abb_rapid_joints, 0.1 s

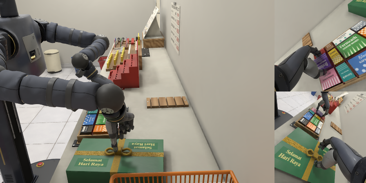R joints 81 64 -89 61 127 -83 -94, 532 -442 95, 0 0 -100, 7 100 0, 50, tips 15 15 125, 23 80 125, 7 81 125, -10 40 66, -22 39 59. L joints 75 8 -95 109 37 -95 101, 447 -74 60, -1 -1 -100, -100 0 1, 50, tips 15 -15 124, 23 -80 125, 6 -80 125, -10 -42 56, -22 -42 51. Torso joints 617. Base. Camera 629 -1097 535, -4 92 -38, 100 2 -4
T_ROB_R: MoveAbsJ [81.2,63.6,-88.8,61.0,127.0,-82.8,-93.6], vmax, fine, tool0;
T_ROB_R: g_MoveTo 50.2;
T_ROB_R: Set_thumb [14.9,15.1,124.6];
T_ROB_R: Set_index [23.2,79.8,125.4];
T_ROB_R: Set_middle [6.6,80.8,125.1];
T_ROB_R: Set_ring [-10.1,40.3,65.7];
T_ROB_R: Set_little [-21.6,38.8,59.2];
T_ROB_L: MoveAbsJ [74.6,7.8,-94.5,108.7,37.4,-95.5,100.8], vmax, fine, tool0;
T_ROB_L: g_MoveTo 50.3;
T_ROB_L: Set_thumb [15.3,-14.9,124.4];
T_ROB_L: Set_index [23.4,-80.1,125.2];
T_ROB_L: Set_middle [5.9,-80.1,125.3];
T_ROB_L: Set_ring [-10.0,-42.1,56.1];
T_ROB_L: Set_little [-21.8,-41.5,50.8];
Set_torso [617.1];
Set_base [0.0,0.0,0.0];

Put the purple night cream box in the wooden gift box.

T_ROB_R: g_MoveTo 42.8;
T_ROB_R: Set_thumb [14.8,18.1,124.6];
T_ROB_R: Set_index [22.9,74.2,125.3];
T_ROB_R: Set_middle [6.5,75.9,125.3];
T_ROB_R: Set_ring [-10.1,40.3,66.9];
T_ROB_R: Set_little [-21.5,39.6,59.5];
T_ROB_L: MoveAbsJ [74.6,7.7,-94.5,108.6,37.4,-95.4,100.8], vmax, fine, tool0;
T_ROB_L: g_MoveTo 35.8;
T_ROB_L: Set_thumb [19.2,-60.0,108.1];
T_ROB_L: Set_index [21.5,-54.8,119.9];
T_ROB_L: Set_middle [5.3,-55.9,117.9];
T_ROB_L: Set_ring [-10.5,-41.6,56.8];
T_ROB_L: Set_little [-21.4,-41.5,50.7];
Set_base [0.1,0.0,0.0];
